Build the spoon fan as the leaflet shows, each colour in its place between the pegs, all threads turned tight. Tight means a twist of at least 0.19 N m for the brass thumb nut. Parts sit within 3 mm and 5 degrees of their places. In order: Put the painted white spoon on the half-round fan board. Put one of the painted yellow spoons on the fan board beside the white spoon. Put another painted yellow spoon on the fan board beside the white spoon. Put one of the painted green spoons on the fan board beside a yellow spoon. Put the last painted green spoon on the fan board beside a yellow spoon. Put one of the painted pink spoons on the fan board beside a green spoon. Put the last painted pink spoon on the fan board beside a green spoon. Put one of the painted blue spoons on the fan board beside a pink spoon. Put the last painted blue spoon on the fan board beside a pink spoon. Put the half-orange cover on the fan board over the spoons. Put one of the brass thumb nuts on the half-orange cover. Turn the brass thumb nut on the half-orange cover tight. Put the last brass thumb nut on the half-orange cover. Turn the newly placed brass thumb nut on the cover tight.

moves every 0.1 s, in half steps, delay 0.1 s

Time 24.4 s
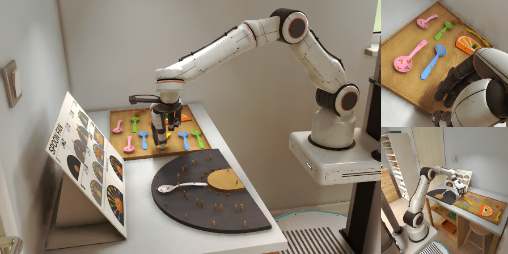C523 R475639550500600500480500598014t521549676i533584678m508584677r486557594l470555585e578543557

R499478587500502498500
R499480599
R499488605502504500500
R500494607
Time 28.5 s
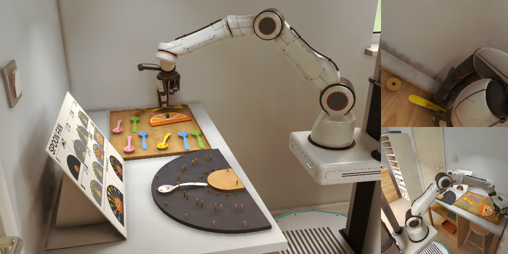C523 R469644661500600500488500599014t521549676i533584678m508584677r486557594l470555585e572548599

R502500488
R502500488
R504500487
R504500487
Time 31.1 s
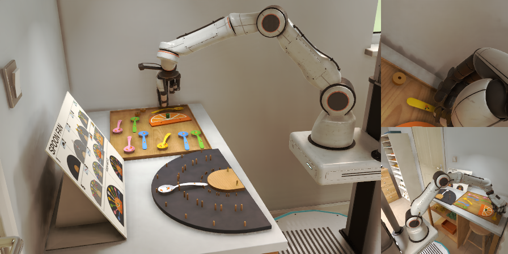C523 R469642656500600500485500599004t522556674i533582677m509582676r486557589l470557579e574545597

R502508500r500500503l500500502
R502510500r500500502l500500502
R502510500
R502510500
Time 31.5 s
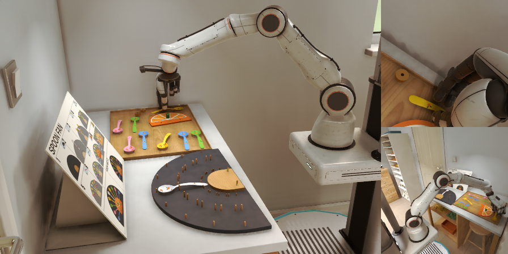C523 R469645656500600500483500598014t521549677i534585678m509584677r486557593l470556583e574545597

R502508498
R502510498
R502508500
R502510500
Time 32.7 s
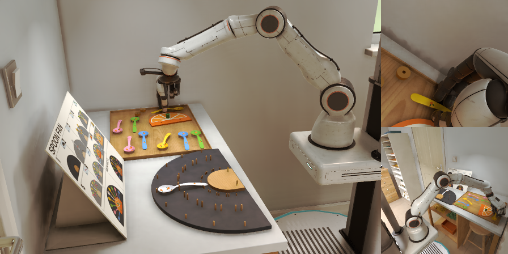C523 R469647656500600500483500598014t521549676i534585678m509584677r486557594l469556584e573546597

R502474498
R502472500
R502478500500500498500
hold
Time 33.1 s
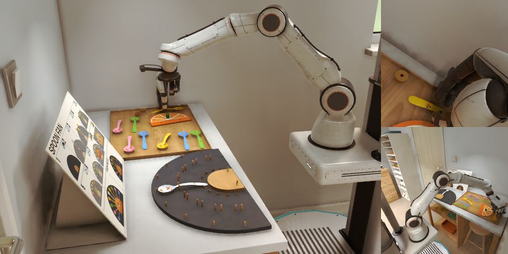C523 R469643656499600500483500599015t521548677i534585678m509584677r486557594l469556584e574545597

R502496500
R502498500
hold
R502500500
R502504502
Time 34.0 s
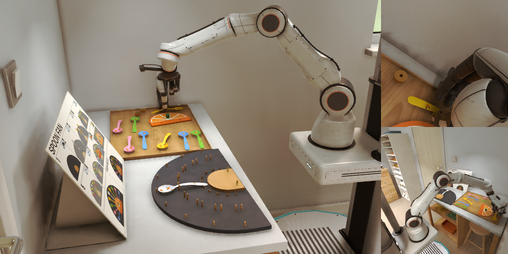C523 R469643656501600500483500599015t521548677i534585678m509584677r486557594l469556584e574545597

R502508500
R502510500
R502510500
R502508500
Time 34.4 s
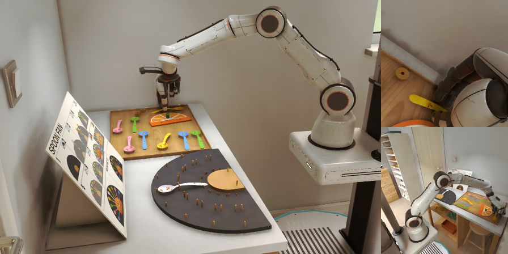C523 R469646657500600500483500599015t521548677i534585678m509584677r486557594l469556584e573546597

R502508498
R502498500t500501499
hold
R502498500
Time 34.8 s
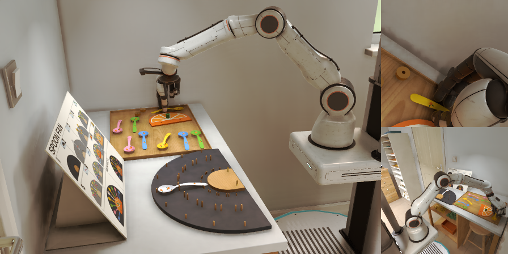C523 R469647657500600500483500599014t521549677i534585678m509584677r486557594l469556584e573546597

hold
hold
hold
R502496498
Rt500502500i500497500m500498500
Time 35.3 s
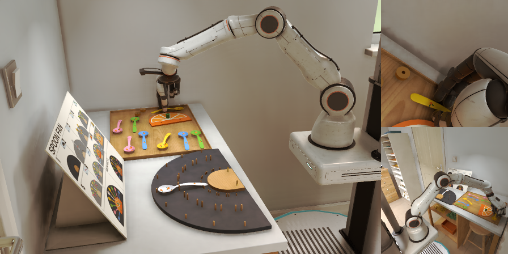C523 R469647657500600500483500599014t521549676i534585678m509584677r486557594l469556584e573546597

R502496498t500504500i500495500m500496500
Ri500495500
Rt500501500i500495500m500496500
Rt501502500i499499500m500500499
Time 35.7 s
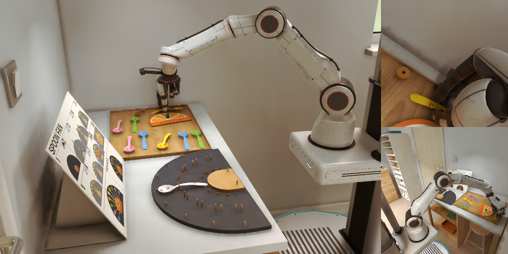C523 R469646656500600500483500599009t521551677i534581678m509581678r486557594l469556584e573546597

Rt501506498i499498499m500499499r500500498l501500499
Rt501510497i499497498m500498499r500500496l501501496
Rt501510497i499496498m500496499r500500496
R502496500i499495498r500500496l501501496
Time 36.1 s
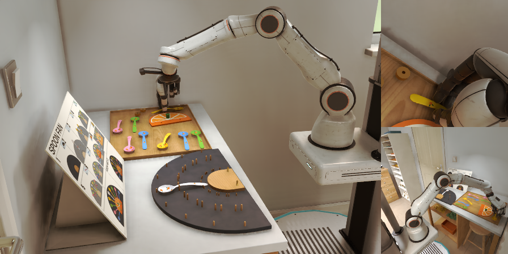C523 R469646656500600500483500599007t521552676i534580678m509581678r486557590l470557581e573546597

R502490500m499495498r500500496l501501497
R502484500r500500496l500501497
R502476500r499501496l500500497
R501468496500498500500m500496498r499501496l500501497
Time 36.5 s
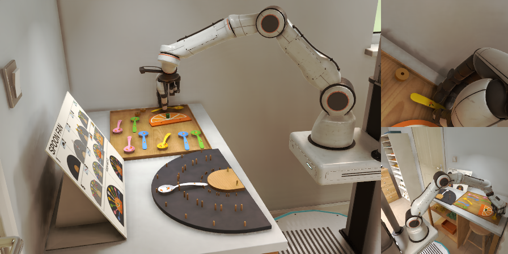C523 R469644656501600500483500599007t521552676i534580678m508580677r486557586l470558577e573546597

R505458479500484502500
R509454461500470502500r500501497l500501497
R513466442500464500500
R515482429498462500500r500502498
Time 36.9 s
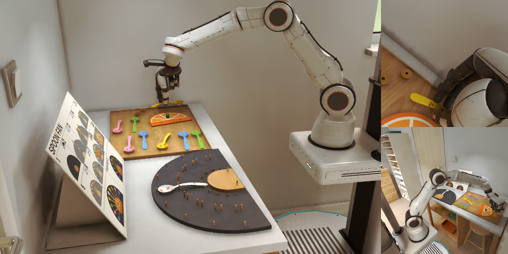C523 R470636651500600500468499595007t521552676i534580678m509580677r486558581l469559573e579540595

R515492426498464500500
R517492425500462500500
R515496426500462500500m500497499r499502499
R515496428498464500500
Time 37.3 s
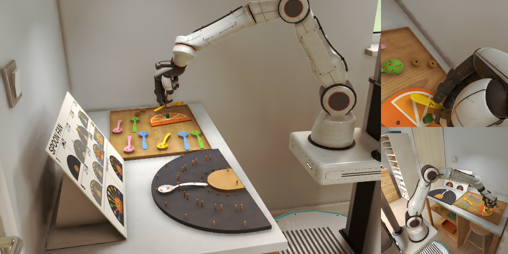C523 R474634634500600501442499581007t521552676i534580678m509580677r486560580l469559573e590532589

R515498426498464500500
R516498423498462500500
R517498425496462501500
R515498428496462501500
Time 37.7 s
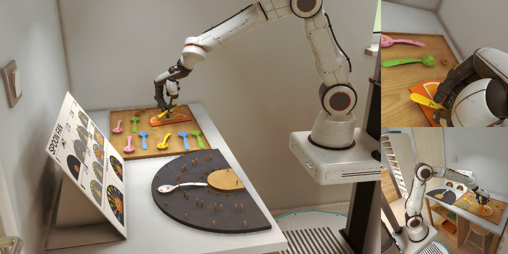C523 R477634618500600501421499562007t521552676i534580678m509581678r485561580l469559573e598528585

R515498426498462500500
R514498424498462498500
R515498428498464498500
R515500428498464500500
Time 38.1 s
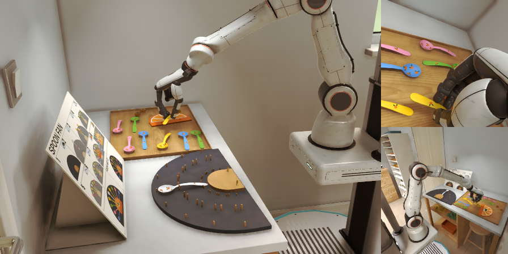C523 R480634601500600501407500537007t521552676i534580678m509581678r485561580l469559573e604525583

R515500426496464501500
R515500426496462499500
R515498426498462498500
R515498426498462500500
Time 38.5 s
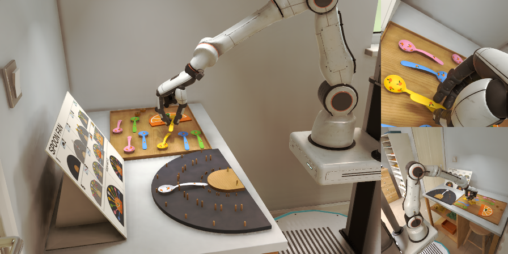C523 R483634585500600501400500509007t521552676i534580678m509581678r485561580l469559573e608524581

R515498426496462501500
R515500428496464499500
R514500424496462499500
R514500424496462499500
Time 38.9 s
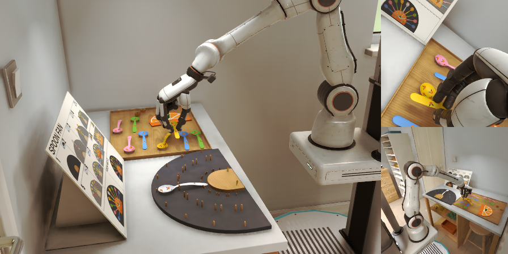C523 R486634569500600501402500481007t521552676i534580678m509581678r485561580l469559573e610524580

R513498426498462498500
R514498424498462498500
R514498424496462499500
R515500426496462499500
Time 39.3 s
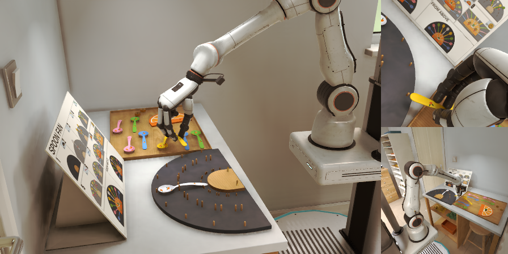C523 R489634552500600502412501453007t521552676i534580678m509581678r485561580l469559573e609524578

R515500426496462499500
R513500426496462499500
R513498426496464501500
R515498426498462500500
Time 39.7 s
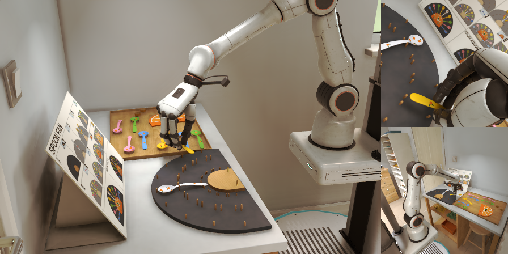C523 R492634536500600501428501430007t521552676i534580678m509581678r485561580l469559573e605525576

R515498426498462498500
R513500426498464498500
R515502426496462499500
R515504426496462499500t500508498m500496498
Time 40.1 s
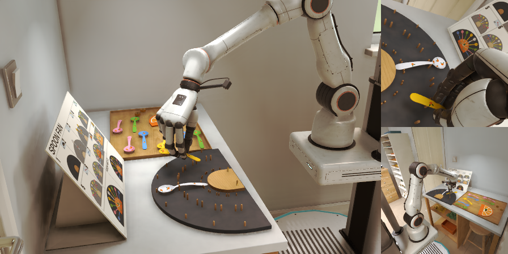C523 R496634520500600501451501413007t521552676i534580678m509581678r485561580l469559573e600527572

R513508432498466498500
R512510438498468498500
R509514459498476498500
R507516473498484498500
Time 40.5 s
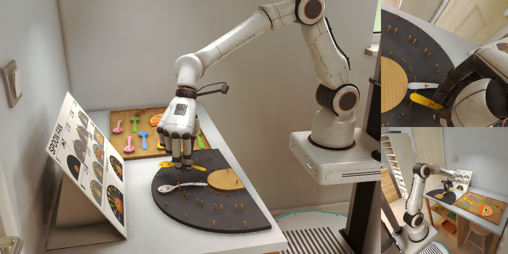C523 R498637505500600501475501403007t521552676i534580678m509580677r485561580l469559573e593531567

R504510487498492500500
hold
hold
hold
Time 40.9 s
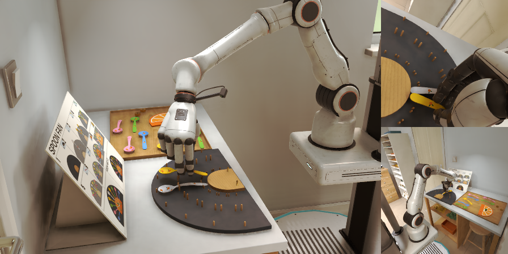C523 R499639503500600501480501402007t521552676i534580678m509580677r485561580l469559573e590533566

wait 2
R501498504
hold
R502498504
hold
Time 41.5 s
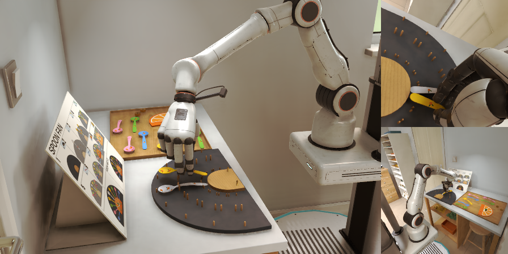C523 R499639503500600500480500402007t521552676i534580678m509580677r485561580l469559573e590533566

hold
R500498502t500509497i500496499m499496498
R500500502
R498504500500496500500
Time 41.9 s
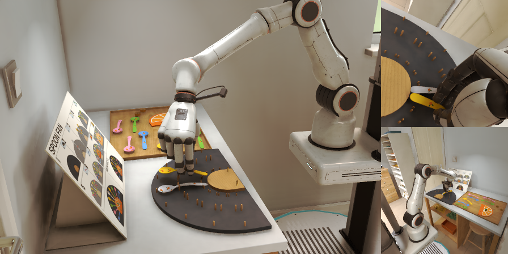C523 R499639503500600500480500402007t521552676i534580678m509580677r485561580l469559573e590533566

R498508500
R498512502
R502512502
R502512502
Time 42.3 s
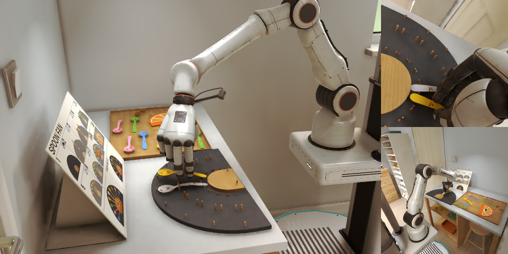C523 R498641503500600500482500402007t521552676i534580678m509580677r485561580l469559573e588534565

R502510502
R502508502
R502506502
hold
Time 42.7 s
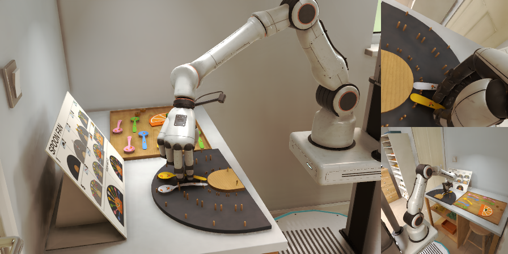C523 R498643503500600500482500402007t521552676i534580678m509580677r485561580l469559573e587534565

hold
hold
Rt501504499i499498499m500498499
Rt499500500i500499500m500499500
Rt500499500i500501500m500501500
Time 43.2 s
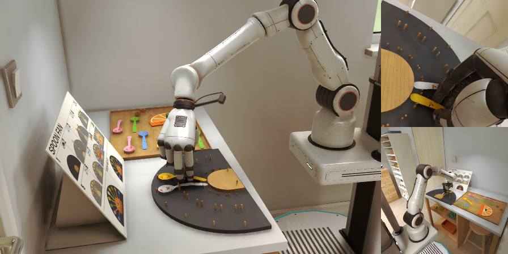C523 R498644503500600500482500402007t521552676i534580678m509581677r485561580l469559573e587534565

Rt500499500i500502500m500502500
Rt500498500i500503500m500503500
hold
Rt500499500i500502500m500501500r500499502l500499502
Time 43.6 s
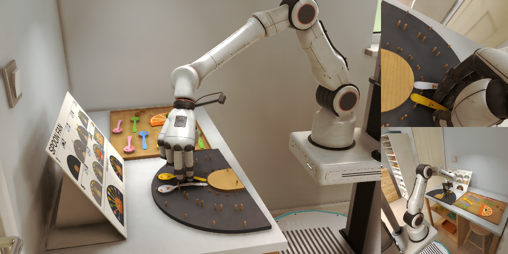C523 R498644503500600500482500402012t520549677i534583678m509583677r485561580l469559573e587534565

Rt501500500r501497505l501497504
R500494502t501500500m500501500r501495506l501497508
R500488502r500498508l501499505
R502480502l500500503
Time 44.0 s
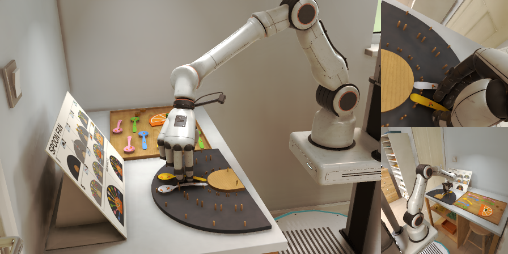C523 R498643503500600500482500402014t521549676i534584678m509584677r486557586l469556579e587534565

R502472502r500501505l500500502
R498464512498508500500t500497500i499502500m500502500r500500503l500500502
R492460531498522500500r500500503l501500502
R486468550500532500500t500498500l501500502
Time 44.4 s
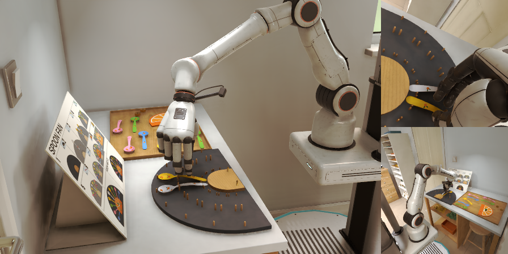C523 R498637505500600500477500403017t521547676i534586678m509586678r486557592l469556582e590533566

R484484563500536500500l501500502
R481494571500538500500l500499502
R481498573500538500500
R479498573500538502500
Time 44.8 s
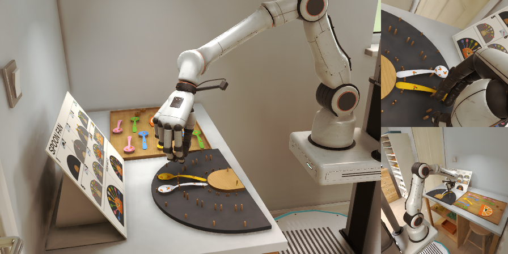C523 R493634518501600499451499413019t521546676i533586678m509587678r486557594l469555584e596529571

R481498571502536502500l501500500
R481498571502536502500
R481498571502538502500
R481498573502538500500
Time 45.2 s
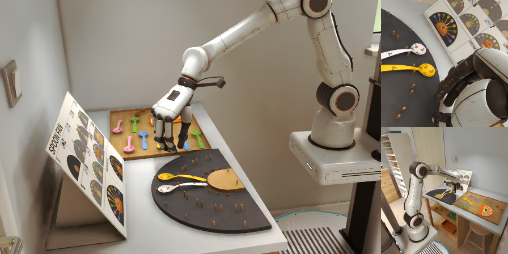C523 R488634534500600499429499430019t521546676i533586678m509587678r486557594l470555585e600527575

R479496573502538502500
R479498571502536502500
R481498569502536502500
R481500571502538502500
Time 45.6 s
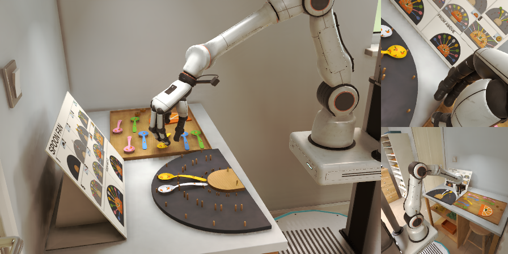C523 R483634549500600498412499453019t521546676i533586678m509587678r486557594l470555585e603526577

R481500571502538502500
R481504571502536500500
R481508571502536500500
R480514567502536502500
